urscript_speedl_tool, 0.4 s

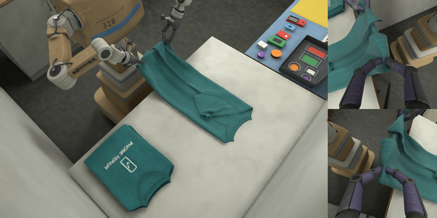R -187 1024 864, 35 81 47, 90 -16 -40, 3, tips 0 -7 143, 0 12 143. L -55 1022 1001, -44 81 -40, -50 16 85, 3, tips 0 14 145, 0 -6 146. Base. Camera 1163, -5 87 49, 100 6 0

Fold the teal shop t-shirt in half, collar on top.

speedl(in_tool([0.026, 0.007, -0.036, 0.00, 0.00, 0.00]), a=5) # right
rq_move(255) # right
set_thumb([0.000, 0.000, 0.000]) # right
set_index([0.000, 0.000, 0.000]) # right
speedl(in_tool([0.026, -0.005, -0.036, 0.00, 0.00, 0.00]), a=5) # left
rq_move(255) # left
set_thumb([0.000, 0.000, 0.000]) # left
set_index([0.000, 0.000, 0.000]) # left
set_base([0.000, 0.000, 0.000])
